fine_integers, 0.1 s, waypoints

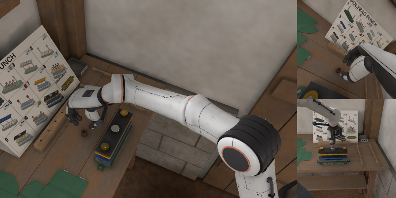R 361 -622 91, 0 -1 -100, 68 -74 1, 36, tips 21 38 177, 34 95 178, 9 95 178, -14 57 94, -30 56 84. Base. Camera 487 -39 997, -35 -52 -78, -90 42 12
36125,-62189,9072,29197,11348,-3,3611,2143,3767,17681,3391,9527,17800,874,9490,17838,-1386,5711,9406,-2990,5573,8419,0,0,0

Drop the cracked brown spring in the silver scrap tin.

36386,-62302,7668,29053,11530,176,3633,2160,3693,17689,3322,9535,17799,875,9484,17841,-1375,5684,9390,-2971,5611,8420,-4,-13,-2
